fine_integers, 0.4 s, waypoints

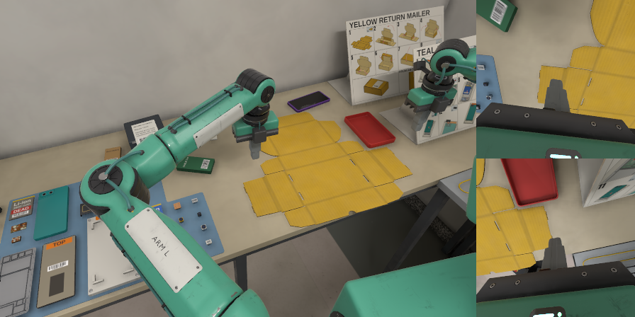R 589 -317 123, -1 0 -100, 7 -100 0, 0. L 601 161 108, -1 0 -100, 7 -100 0, 0. Base. Camera 15 308 687, 70 -12 -70, -20 -98 -3
58945,-31672,12317,-31389,-1141,151,0,60128,16096,10793,31387,1135,-104,0,0,0,0

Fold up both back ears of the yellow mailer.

62241,-31527,10117,-31376,-1356,-47,0,63662,17417,10193,31374,1300,101,0,7,-14,1
